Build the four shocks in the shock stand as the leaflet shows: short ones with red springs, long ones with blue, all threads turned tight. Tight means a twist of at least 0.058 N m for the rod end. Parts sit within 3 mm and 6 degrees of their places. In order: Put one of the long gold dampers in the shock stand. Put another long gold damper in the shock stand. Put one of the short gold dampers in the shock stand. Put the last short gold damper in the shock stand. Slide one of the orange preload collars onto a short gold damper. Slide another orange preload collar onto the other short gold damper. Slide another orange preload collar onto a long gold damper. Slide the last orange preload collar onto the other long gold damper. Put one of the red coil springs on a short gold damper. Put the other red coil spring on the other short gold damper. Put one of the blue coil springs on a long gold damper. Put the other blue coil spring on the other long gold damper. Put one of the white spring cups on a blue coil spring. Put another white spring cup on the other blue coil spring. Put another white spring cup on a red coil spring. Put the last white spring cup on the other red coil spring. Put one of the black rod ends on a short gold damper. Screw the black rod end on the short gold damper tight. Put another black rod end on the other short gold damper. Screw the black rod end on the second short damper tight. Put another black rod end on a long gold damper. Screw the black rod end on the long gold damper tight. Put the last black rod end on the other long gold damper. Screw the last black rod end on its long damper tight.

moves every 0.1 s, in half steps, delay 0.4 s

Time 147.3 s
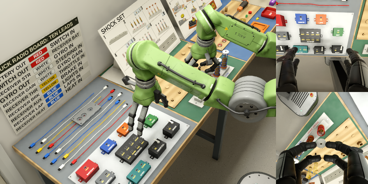C543 R547698486497599514401499486020t519480631i518516631m482511628r482490628e620663467 L494689421500600500561500579126t518574647i518426647m482426647r482574647e563648394

R505518474504500500500
R504520488
R502518496
R502516499
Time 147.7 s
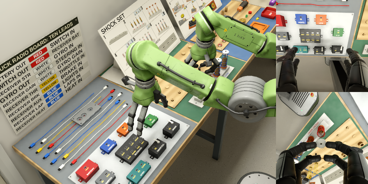C543 R547699484498599515401500487020t519480631i518516631m482511628r482490628e620663466 L494689421500600500561500579126t518574647i518426647m482426647r482574647e563648394

R501514502
R503514501
hold
hold
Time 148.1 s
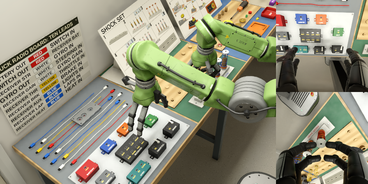C543 R547703482498599516401500487020t519480631i518516631m482511628r482490628e621665465 L494689421500600500561500579126t518574647i518426647m482426647r482574647e563648394

hold
hold
R503502501t500503499i500496498
Rt500501500i500498500
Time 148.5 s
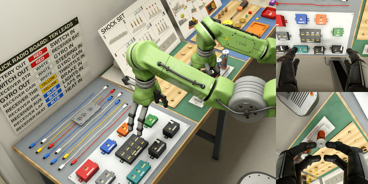C543 R547705482498599516401500487020t519480631i518516631m482511628r482490628e622666465 L494689421500600500561500579126t518574647i518426647m482426647r482574647e563648394

Rt500499500i500501500m500501500r500499500
R503496501500498500500t500498500m500502500r500498500
R501474509498488501500t500497500i500503500m500503500r500497500
R495452522497472499500t500497500i500504500m500505500r500495500
R485454549495436499500t500493500i500509500m500512501r500488501
R478470572491400496500t500496500m500512502r500488502
R474480584491382494500r500490502
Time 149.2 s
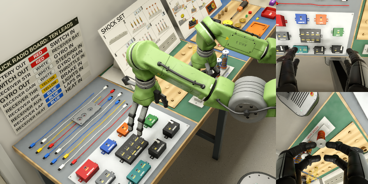C543 R547704482498599516401500485022t519479631i518517631m482512628r482489628e621665465 L494689421500600500561500579126t518574647i518426647m482426647r482574647e563648394

R474482584492376491500
R476482580494376490500
R479482574497380490500
R487484559500398493500
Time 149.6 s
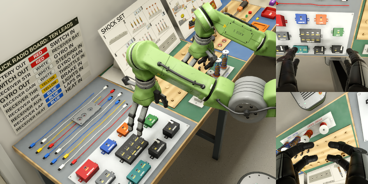C543 R543697493493599508421500438036t519473631i518525631m482523630r482478630e616660471 L494689421500600500561500579126t518574647i518426647m482426647r482574647e563648394

R494486544501422495500
R498492524501456497500
hold
hold
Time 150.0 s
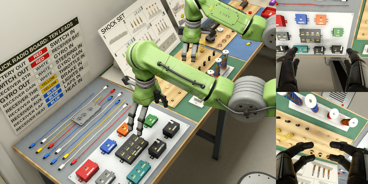C543 R537694508498600500495500400037t519473631i518526631m482526630r482474630e607650480 L494689421500600500561500579126t518574647i518426647m482426647r482574647e563648394

hold
hold
hold
R503498498
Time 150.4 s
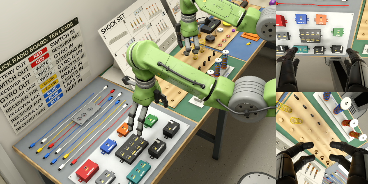C543 R537692513500600499522499402037t519473631i518526631m482526630r482474630e606647482 L494689421500600500561500579126t518574647i518426647m482426647r482574647e563648394

hold
hold
hold
Rt500499502i500502502m500502502r500498502
Rt500489510i500512510m500512511r500488511
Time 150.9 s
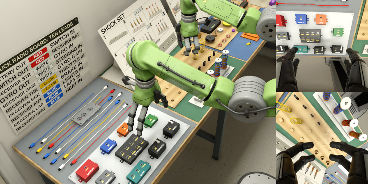C543 R537692513500600500522500402037t519473631i518526631m482526630r482474630e606647482 L494689421500600500561500579126t518574647i518426647m482426647r482574647e563648394

Rt500472516i500529516m500530516r500471516
Rt500464514i500536514m500537514r500464514
Rt500469506i500531506m500531506r500469506
Rt500480500i500518501m500517501
Rt500489499i500511499m500510499r500489499
Rt500495499m500506499
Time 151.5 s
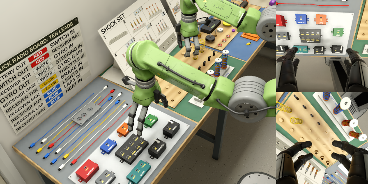C543 R537692513500600500522500402076t519454645i518546644m482546644r482454644e606647482 L494689421500600500561500579126t518574647i518426647m482426647r482574647e563648394

hold
Rt500509500i500494500m500494500r500507500
Rt500513500i500488500m500488500r500512500
Rt500512500m500488500r500511500
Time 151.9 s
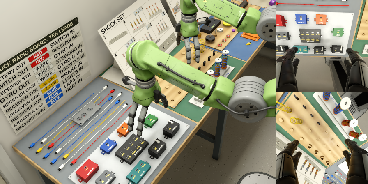C543 R537692513500600500522500402126t519426647i518574647m482574647r482426647e606647482 L494689421500600500561500579126t518574647i518426647m482426647r482574647e563648394

Rt500508499i500490499m500489499r500510499
Rt500505499i500490499m500489499r500510499
Rt500504500i500489500m500489500r500511500
Rt500505500i500488500m500487500r500512500
Rt500506500i500488500m500487500r500512500
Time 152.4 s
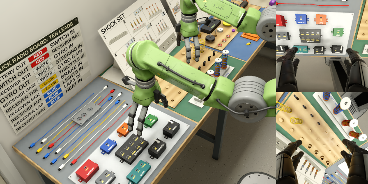C543 R537692513500600500522500402105t519441647i518561647m482560647r482439647e606647482 L494689421500600500561500579126t518574647i518426647m482426647r482574647e563648394

Rt500508500i500488500m500488500r500512500 B497501500
Rt500508500i500488500m500488500r500512500 B486503500
Rt500509500i500488500m500488500r500512500 B471506500
Rt500509500i500488500m500488500r500512500 B458508500
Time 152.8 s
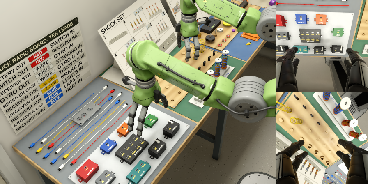C543 R537692513500600500522500402084t519447647i518547647m482545646r482454647e606647482 L494689421500600500561500579126t518574647i518426647m482426647r482574647e563648394

Rt500509500i500488500m500488500r500512500 B454509500
Rt500511500i500488500m500488500r500512500 B460508500
Rt500512500i500489500m500495500r500510500 B475505500
Rt500512500i500495500m500495500r500505500
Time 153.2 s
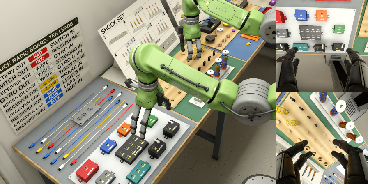C543 R542693506500600499521499402060t519458647i518533647m482531646r482467647e613647474 L500690415501600500561500579126t518574647i518426647m482426647r482574647e571648386

Rt500512500i500496500m500497500r500504500
Rt500502499i500495499m500495499r500505499
Rt500508497i500484495m500484495r500516495
Rt500504500i500499500m500499500r500501500
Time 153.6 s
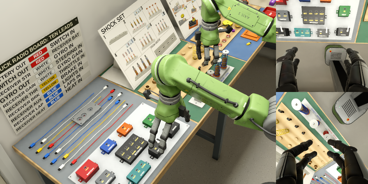C543 R553690494499600501522501402033t519472647i518521647m482522647r482479647e620647466 L511688402499600501561499579126t518574647i518426647m482426647r482574647e578648378

Rt500506499i500494498m500495498r500506498
Rt500498501i500507502m500507502r500492502
Rt500499501i500502501m500502501r500497501
Rt500500501i500506502m500505502r500494502
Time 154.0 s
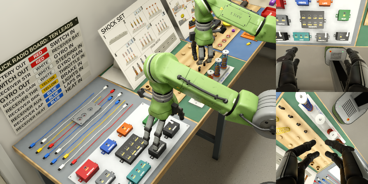C543 R550693498500600499521499402015t519481645i518511644m482511644r482489644e620647466 L507690407501600500561500579126t518574647i518426647m482426647r482574647e578648378

Rm500503501
R500504504500498500500
R503512510500486500500
R505528523500472500500
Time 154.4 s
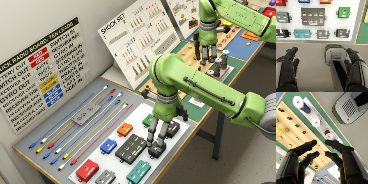C543 R551692496500600500522500402020t519480646i518516646m482516646r482484646e620647466 L509689405500600500561500579126t518574647i518426647m482426647r482574647e577648378

R500550542501456502500
R495566557501444502500
R493574565500436500500 L501500502
R493572565500438500500
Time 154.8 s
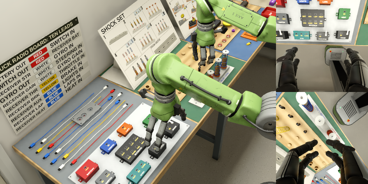C543 R550695499500600499531499405021t519482646i518518647m482518646r482482647e619648467 L508689405500600500561500579126t518574647i518426647m482426647r482574647e578648378

R497560553501448502500
R500542538502462503500
R503520520502478503500
hold
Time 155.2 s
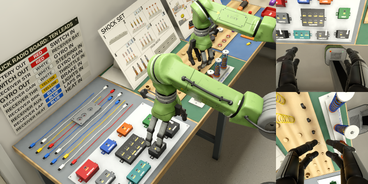C543 R549710511502600499566498425021t519482646i518519647m482518646r482482647e615647474 L508689405500600500561500579126t518574647i518426647m482426647r482574647e578648378

hold
hold
R504512495501498502500
R506522494500494500500
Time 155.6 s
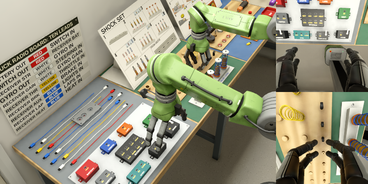C543 R549716517501600499579499439021t519482646i518519647m482518646r482482647e614647477 L509689405500600500561500579126t518574647i518426647m482426647r482574647e578648378

R508530493
R503524498
R503518498
R502504499501500502500
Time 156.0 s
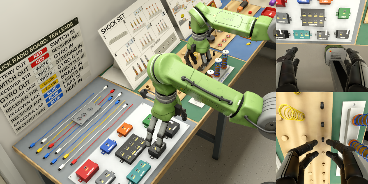C543 R549718516500600500580499440021t519482646i518519647m482518646r482482647e615648476 L508689405500600500561500579126t518574647i518426647m482426647r482574647e578648378

hold
hold
hold
hold
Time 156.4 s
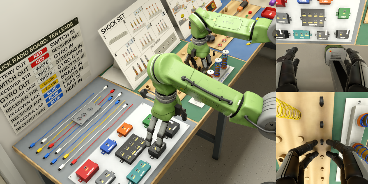C543 R549722516500600500580499441021t519482646i518519647m482518646r482482647e615649476 L508689405500600500561500579126t518574647i518426647m482426647r482574647e578648378

hold
R504498500
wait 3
Rt500504500i500495500m500496500r500505500
hold
Rt500504500i500495500m500496500r500505500
Rt500504500i500495500m500495500r500505500
Rt500504500i500495500r500505500
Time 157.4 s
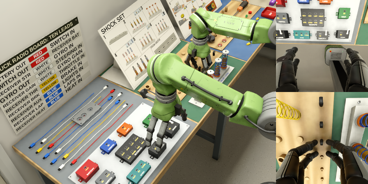C543 R549722516500600500580500441021t519482646i518519647m482518646r482482647e615649476 L508689405500600500561500579126t518574647i518426647m482426647r482574647e578648378

Rt500504500i500495500m500495500r500505500
Rt500504500i500494500m500495500r500506500
Rt500499500i500499500m500495500r500506500
Rt500499500m500495500
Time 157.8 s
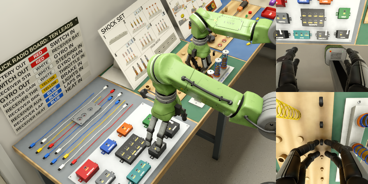C543 R549722516500600500580500441009t519487646i518512647m482513646r482488647e615649476 L508689405500600500561500579126t518574647i518426647m482426647r482574647e578648378

Rt500504498i500492497m500495498r500505497
Rt500514494i500480490m500484491r500517490
Rt500521490i500470483m500474484r500527483
R503494501t500523488i500468480m500471481r500530480
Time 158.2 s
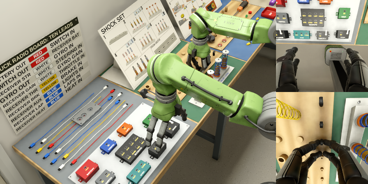C543 R549722516500600500580500441005t519488647i518510648m482508647r482494647e615649476 L508689405500600500561500579126t518574647i518426647m482426647r482574647e578648378

R503486501
R502478499m500472482r500529481
R502468499
R502452496500496500500
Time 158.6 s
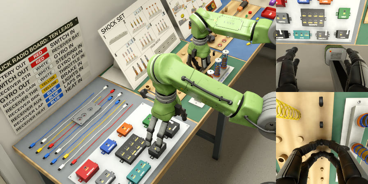C543 R549722516500600500580500441001t519491646i518508646m482506645r482496646e615649476 L508689405500600500561500579126t518574647i518426647m482426647r482574647e578648378

R502432492500490500500
R503424475500468500500
R506422452500438500500
R509440434499412498500
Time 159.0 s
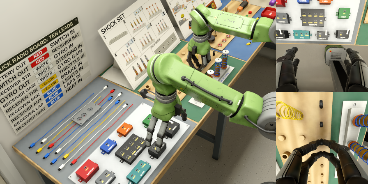C543 R549715516500600500581500441001t519491646i518508646m482506645r482496645e616648475 L508689405500600500561500579126t518574647i518426647m482426647r482574647e578648378

R509462427499398498500
R510480424499392498500
R511488426499390498500
R510490431499390498500
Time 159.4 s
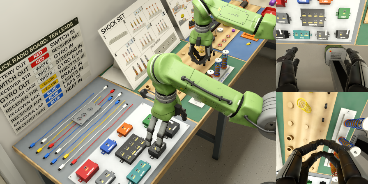C543 R550701508499600500597501476001t519491646i518508646m482506645r482496645e619646471 L508689405500600500561500579126t518574647i518426647m482426647r482574647e578648378

R509490434499390498500
R507488438499390498500
R505488439500392500500
R503488447500402500500
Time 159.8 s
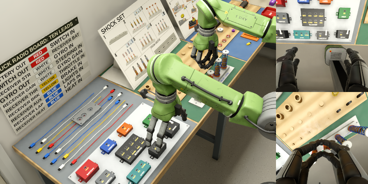C543 R552698493500600500587500550001t519491646i518508646m482506645r482496645e623645463 L508689405500600500561500579126t518574647i518426647m482426647r482574647e578648378

R500492458499422498500
R501494474497448499500
R502498487498476501500
hold
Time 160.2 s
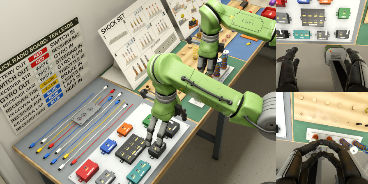C543 R553695480500600501529499596001t519491646i518508646m482506645r482496645e626643458 L508689405500600500561500579126t518574647i518426647m482426647r482574647e578648378

R503498501500500500500
hold
hold
R503508501
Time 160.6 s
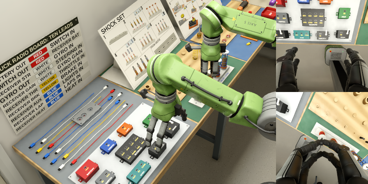C543 R552695477500600500506500600001t519491646i518508646m482506645r482496645e627642456 L508689405500600500561500579126t518574647i518426647m482426647r482574647e578648378

R501516502
R502518503
R503512501
hold
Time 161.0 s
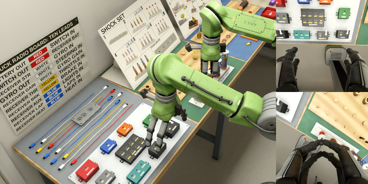C543 R553695477500600500506500600001t519491646i518508646m482506645r482496645e627642457 L508689405500600500561500579126t518574647i518426647m482426647r482574647e578648378

R502502499
R503502501
hold
hold
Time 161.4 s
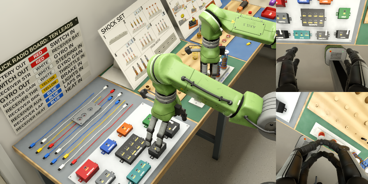C543 R552698477500600500506500600001t519491646i518508646m482506645r482496645e627643457 L508689405500600500561500579126t518574647i518426647m482426647r482574647e578648378

R504502500
hold
hold
R502500499
hold
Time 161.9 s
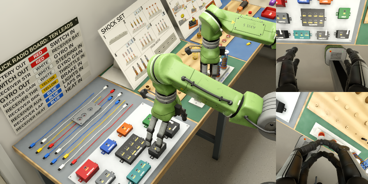C543 R552699477500600500506500600001t519491646i518508646m482506645r482496645e627643457 L508689405500600500561500579126t518574647i518426647m482426647r482574647e578648378

R502500499500506500500
R501500495500536500500e497500499
R501500490500570500500
R498500485500600500500
R493500485500616500500
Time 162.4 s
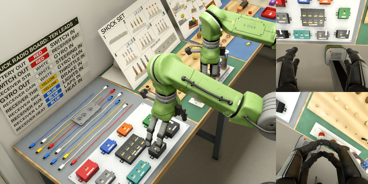C543 R552699477500600500506500600001t519491646i518508646m482506645r482496645e627643457 L508689405500600500561500579126t518574647i518426647m482426647r482574647e578648378

R489500486500624500500
R487500489500626500500
R486500492498626501500
R485500495498624501500
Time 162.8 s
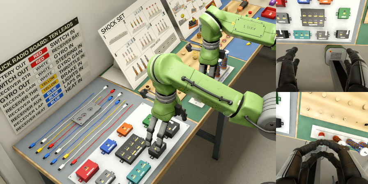C543 R552699475500600500556500583001t519491646i518508646m482506645r482496645e626645456 L509689405500600500561500579126t518574647i518426647m482426647r482574647e578648378

R484500500500624500500
R484500505500626500500
R486500508500626500500
R488500512500626500500
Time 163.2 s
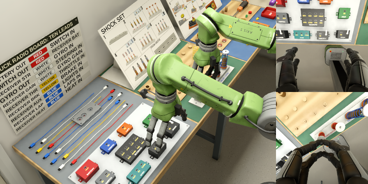C543 R549699473500600500600500509001t519491646i518508646m482506645r482496645e623648456 L508689405500600500561500579126t518574647i518426647m482426647r482574647e578648378

R492500517500624500500
R495500519501624502500
R500500519501624502500
R504500518500626500500
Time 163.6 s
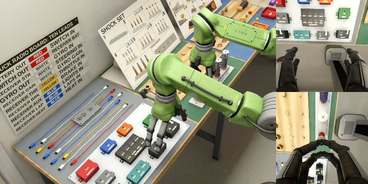C543 R545699474500600500570500428001t519491646i518507646m482506645r482496645e618651457 L508689405500600500561500579126t518574647i518426647m482426647r482574647e578648378

R509500518500626500500
R510500517500626500500
R514500515501624502500
R517500513501624502500
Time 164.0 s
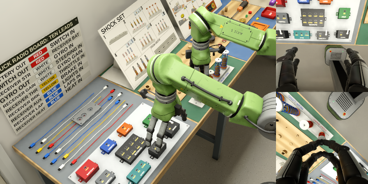C543 R544699477500600500489500401001t519491646i518508646m482506645r482496645e616653459 L508689405500600500561500579126t518574647i518426647m482426647r482574647e578648378

R521500508500624500500
R521500504500626500500
R521500499500626500500
R521500496500626500500
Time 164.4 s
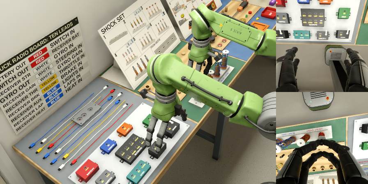C543 R545699481500600500416500446001t519491646i518508646m482506645r482496645e618656460 L508689405500600500561500579126t518574647i518426647m482426647r482574647e578648378

R521500492500624500500
R519500489500622500500
R513500487500610500500
R509500488500590500500
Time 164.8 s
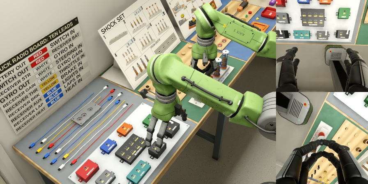C543 R549699481500600500405500531001t519491646i518508646m482506645r482496645e620660460 L508689405500600500561500579126t518574647i518426647m482426647r482574647e578648378

R505500492500554500500
hold
R503500501499504498500
hold
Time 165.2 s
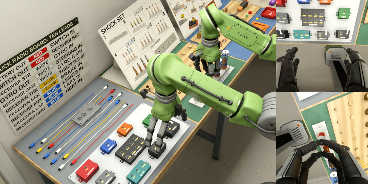C543 R552699479500600500457500590001t519491646i518508646m482506645r482496645e622662459 L508689405500600500561500579126t518574647i518426647m482426647r482574647e578648378

hold
Rt500517492i500476487m500478488r500522487
Rt500506498i500491497m500492497r500508497
Rt500499500i500501500m500501500r500499500
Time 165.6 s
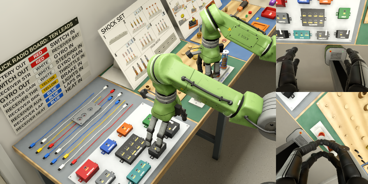C543 R552699479500600500473500596001t519491646i518507646m482506645r482496645e622662459 L508689405500600500561500579126t518574647i518426647m482426647r482574647e578648378

R503500501500492500500t500499500i500501500r500499500
R500500504500464500500t500498499i500502499m500501499r500499499
R496500509500430500500t500498499m500502499r500498499
R493498511500402500500t500495500i500507500m500506500r500493500
R491498512501386502500t500492500i500510500m500509500r500489500
R488498512501378502500i500508500m500508501r500490501
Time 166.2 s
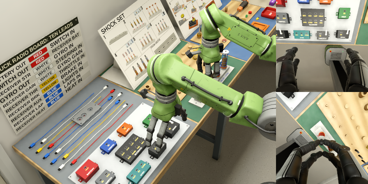C543 R552699479500600500469500595005t519489647i518509647m482508646r482494646e622662459 L508689405500600500561500579126t518574647i518426647m482426647r482574647e578648378

R486498508500376500500t500498500i500504500m500506501
R485498502500376500500
R485498498500378500500
R485498495500378500500
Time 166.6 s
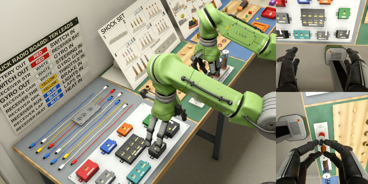C543 R550699481500600500415500552018t519482646i518517646m482514645r482486646e620660460 L508689405500600500561500579126t518574647i518426647m482426647r482574647e578648378

R486496492498376501500r500499500
R488498488498376501500
R491498485501376502500
R496498482501378502500
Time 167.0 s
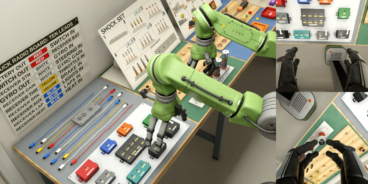C543 R546699482501600500405501468021t519482646i518519646m482518646r482482646e617656460 L508689405500600500561500579126t518574647i518426647m482426647r482574647e578648378

R500498481500378500500
R503498482500378500500
R507500481500378500500
R511500484500378500500
